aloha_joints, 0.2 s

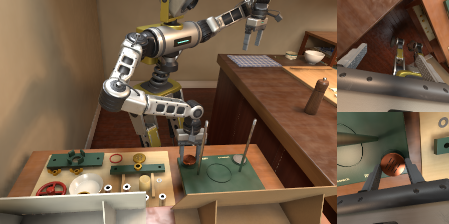R joints 70 54 -98 115 -120 76 -75, 388 -233 62, 12 -9 -99, -62 -78 0, 53. L joints 137 63 -103 119 -57 105 -122, 318 256 411, 0 0 -100, 0 -100 0, 110. Torso joints 430. Base. Camera 775 -802 703, -57 63 -54, 72 69 5
[2.395, 1.103, -1.798, 2.071, -0.998, 1.840, -2.136, 1.00, 1.225, 0.947, -1.710, 1.998, -2.092, 1.318, -1.308, 0.48, 0.430, 0.000, 0.000, 0.000]

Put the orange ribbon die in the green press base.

[2.395, 1.105, -1.799, 2.071, -0.998, 1.840, -2.136, 1.00, 1.215, 0.941, -1.714, 1.989, -2.102, 1.308, -1.312, 0.43, 0.430, 0.000, 0.000, 0.000]
